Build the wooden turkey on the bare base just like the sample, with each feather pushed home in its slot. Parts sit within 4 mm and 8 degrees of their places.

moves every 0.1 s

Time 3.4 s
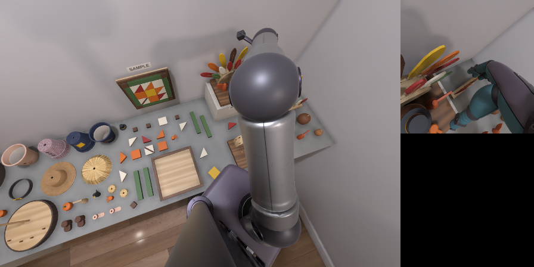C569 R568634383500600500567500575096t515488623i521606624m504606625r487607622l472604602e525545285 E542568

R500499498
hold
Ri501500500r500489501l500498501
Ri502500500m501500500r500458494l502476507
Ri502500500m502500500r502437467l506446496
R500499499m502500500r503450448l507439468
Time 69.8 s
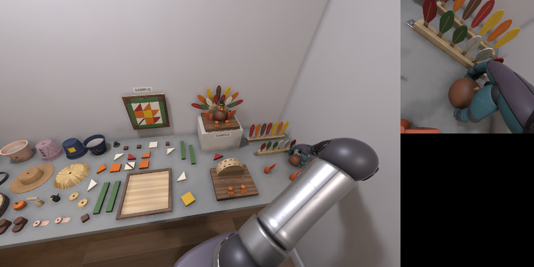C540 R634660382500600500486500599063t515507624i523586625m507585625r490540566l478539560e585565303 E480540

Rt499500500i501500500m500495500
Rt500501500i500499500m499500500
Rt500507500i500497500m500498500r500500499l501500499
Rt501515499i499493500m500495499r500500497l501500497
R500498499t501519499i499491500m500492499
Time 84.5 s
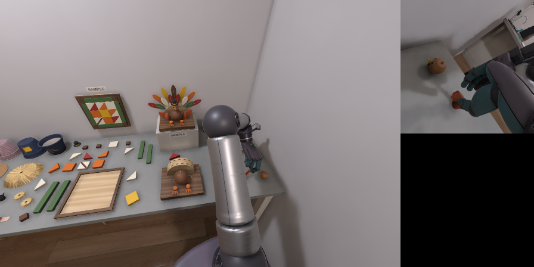C540 R557653366490598482549489414020t515529624i523564625m506565625r490540566l479539559e508561331 E480540

hold
hold
R499507497
R498514496
R497521496
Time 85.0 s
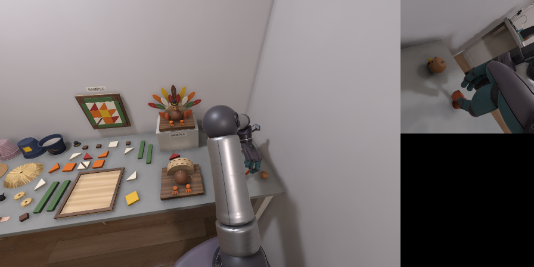C540 R556655365490598482549489414020t515529624i523564625m506565625r490540566l479539559e508561331 E480540

R498522498
R499516499
hold
hold
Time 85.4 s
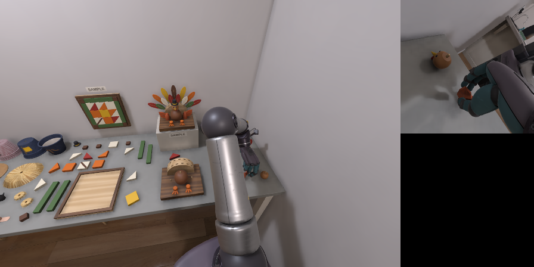C540 R556661365490598482549489414020t515529624i523564625m506565625r490540566l479539559e508564333 E480540

hold
Rt500504500i500496500m500496500
hold
Rt500504500i500496500m500495500
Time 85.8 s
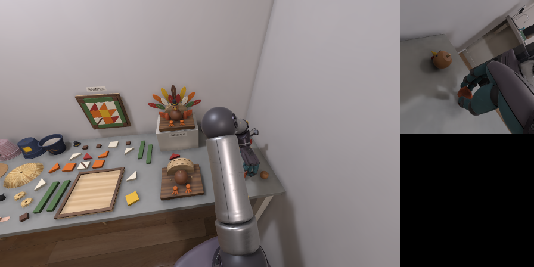C540 R556661365490598482549489413014t515532624i523561625m506561625r490540566l479539559e508564333 E480540

Rt500504500i500496500m500495500
Ri500496500m500495500
Rt500503500i500495500m500495500
Rt500504500i500495500m500495500
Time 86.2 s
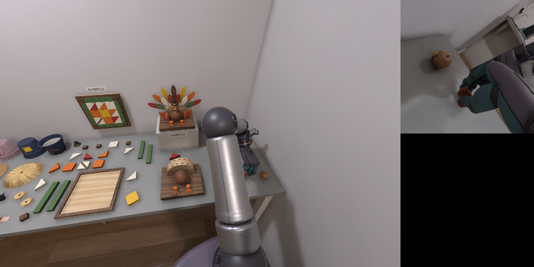C540 R556661365490598482549489413005t515536624i524556625m506555625r490540566l479539559e508564333 E480540

Ri500495500m500495500
Rt499500500i500498500m500499500
Rt500505498i499498498m500499498r500500499l500500499
Rt501510496i499497498m500497497r500500497l500500498
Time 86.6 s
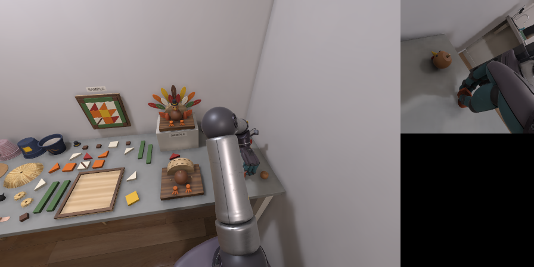C540 R556661365490598482549489413002t515537624i523553625m506554625r490540565l479539559e508564333 E480540

Rt502513496i499496498m499495497l501500497
R500499499t501511497r500500497
R500494499t501510497i499495498r500500497l501501497
R500489499r500500497
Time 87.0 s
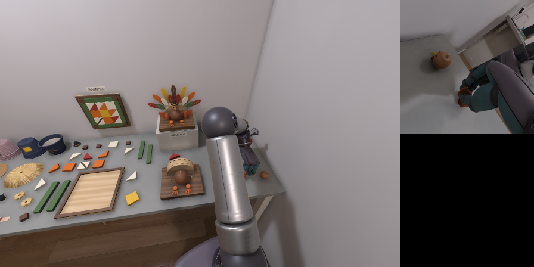C540 R556660365490598482549489413001t515538624i524554625m506554625r490540562l479540555e508563333 E480540

R501482499r500500497l500500498
R501478499r500501497l500500498
R500475499
R500474500
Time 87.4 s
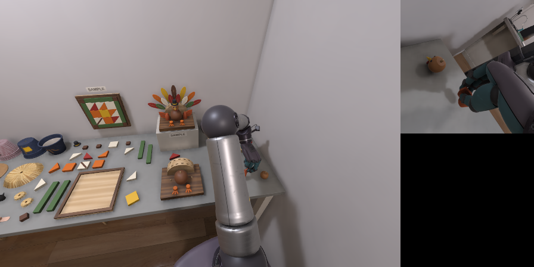C540 R556654365490598482549489413001t515538624i524554625m506554625r490541559l479540553e508561331 E480540

R500480499r500501498l500501498
hold
hold
Rm500495498r499501499l500501499
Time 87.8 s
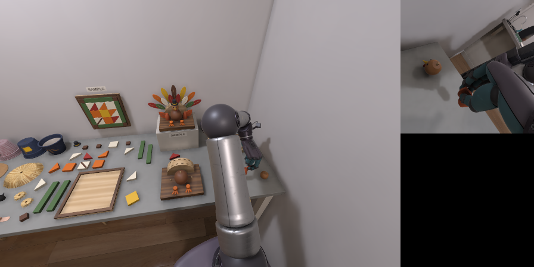C540 R556650365490598482549489413001t515538624i524554625m506554625r490541557l478541551e508559329 E480540

hold
hold
R500493500501496501500
R500484499502491501500
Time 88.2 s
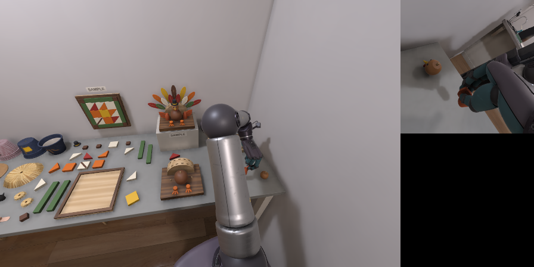C540 R556649365490598482551490414001t515538624i524554625m506554625r490542556l478542551e508559328 E480540

R500473499503485501500
R499465499504481501500
R497462498504478501500
R493463498504476502500
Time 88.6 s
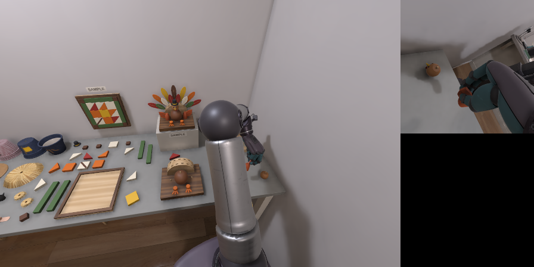C540 R555638365492599485567494426001t515538624i524554625m506554625r490542556l478542551e507552320 E480540

R488468497504475501500
R482475497504475501500
R474482495503475501500
R467489495503476500500
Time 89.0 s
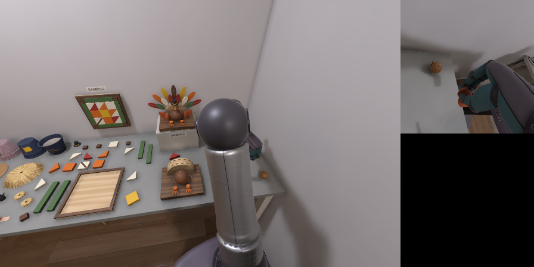C540 R549631364495599487585498448001t515538624i524554625m506554625r490542556l478542551e506544307 E480540

R462494494503476500500
R459497494503476500500
R458499493503476500500
R457499493503475500500
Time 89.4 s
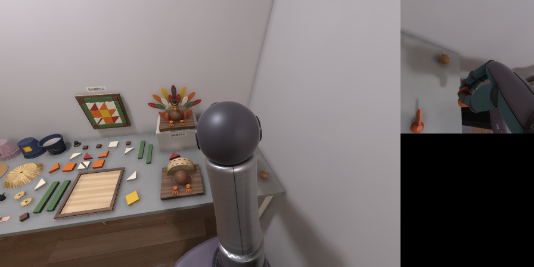C540 R538630363498599489595499469001t515538624i524554625m506554625r490542556l478542551e506539295 E480540

R457500493502475501500
R457499493502475501500
R457499493503476501500
R457499493503476500500
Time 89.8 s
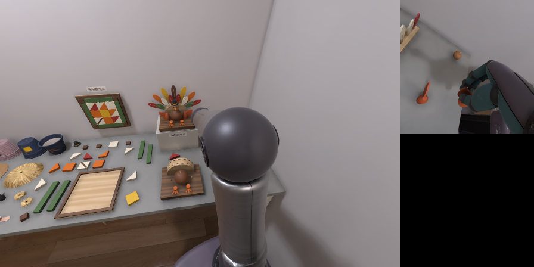C540 R522630360500600492600500499001t515538624i524554625m506554625r490542556l478542551e508537286 E480540

R457500493503476500500
R458500493502475500500
R458500494502475500500
R458499493502475500500
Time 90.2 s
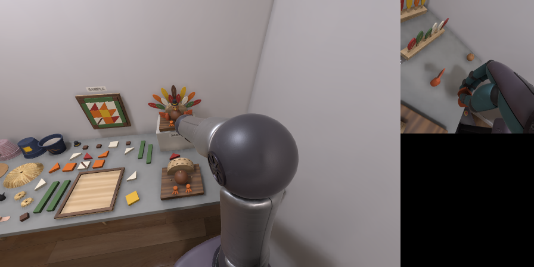C540 R511630359502600494597499523001t515538624i524554625m506554625r490542556l478542551e510535280 E480540

R457499494502476500500
R457499493501476499500
R457500494501476499500
R457500493500475498500
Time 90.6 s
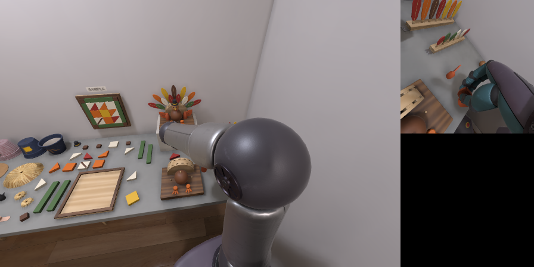C540 R495630357505600497586497551001t515538624i524554625m506554625r490542556l478542551e512535277 E480540

R457500493500475498500
R458499494500475498500
R458499494500475498500
R457500494501475498500
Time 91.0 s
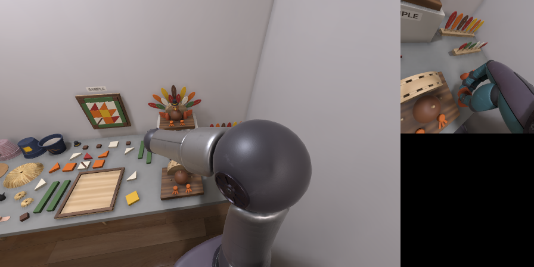C540 R481630355508600499568495573001t515538624i524554625m506554625r490542556l478542551e511535277 E480540

R457500493501476498500
R457500493501476498500
R458499493500476498500
R458499493500475498500
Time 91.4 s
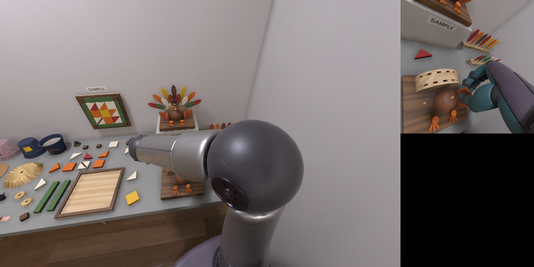C540 R467630353511599502546493588001t515538624i524554625m506554625r490542556l478542551e510535277 E480540

R458500493500475498500
R460501494500475498500
R464506494500475498500
R470511495500476497500
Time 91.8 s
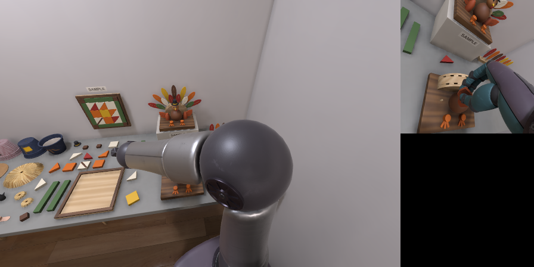C540 R456630352513599505523492597001t515538624i524554625m506554625r490542556l478542551e508535277 E480540

R479520497500476497500
R486528498500476497500
R494535498499477497500
R499539499499480497500
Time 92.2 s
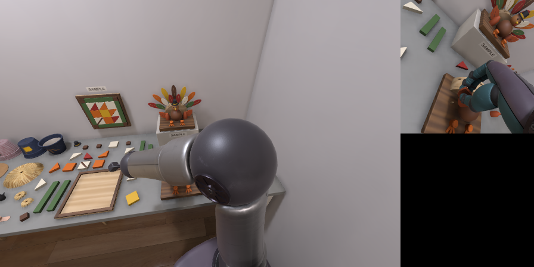C540 R450640351515598508494493600001t515538624i524554625m506554625r490542556l478542551e505536279 E480540

R502537499499485498500
R503532500
R502521500500496500500
hold
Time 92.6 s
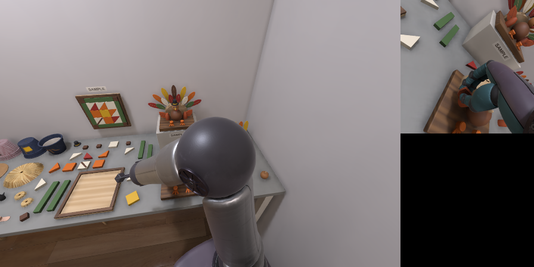C540 R450650351516598509483493598001t515538624i524554625m506554625r490542556l478542551e500537282 E480540

hold
hold
R502499499500500500500
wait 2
R502500501
R503501503501500499500
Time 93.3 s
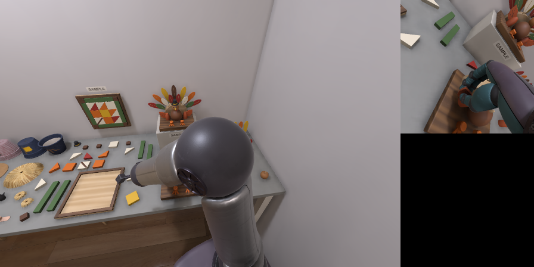C540 R450650351516598509483493598001t515538624i524554625m506554625r490542556l478542551e500538282 E480540

R505501504
R505501504
R505501502501500499500
R503502501
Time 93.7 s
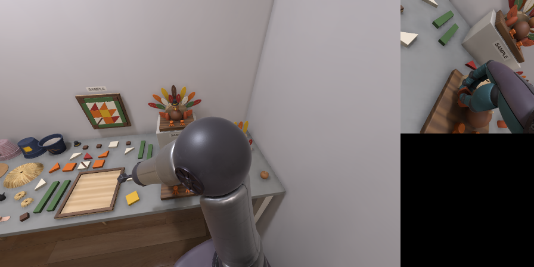C540 R451650352517598510483493598001t515538624i524554625m506554625r490542556l478542551e499538282 E480540

R502503500
R501503499
R501503499
R501504499
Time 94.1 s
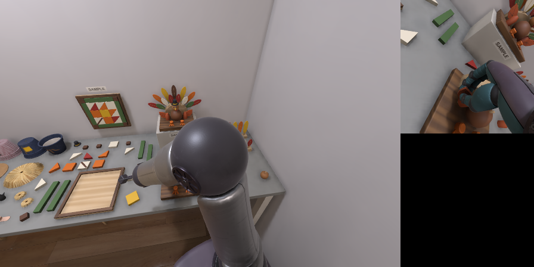C540 R452652352518598511483492598001t515538624i524554625m506554625r490542556l478542551e498538283 E480540

R501506500
R501508500
R501508500
R501507500
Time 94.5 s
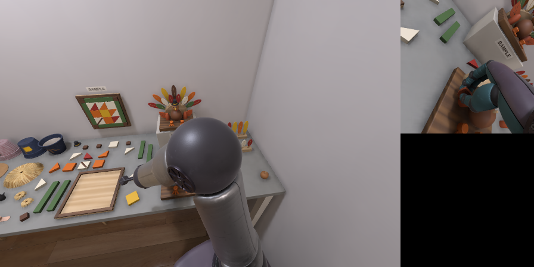C540 R452654352518598511483492598001t515538624i524554625m506554625r490542556l478542551e496539284 E480540

hold
R501502499
hold
hold
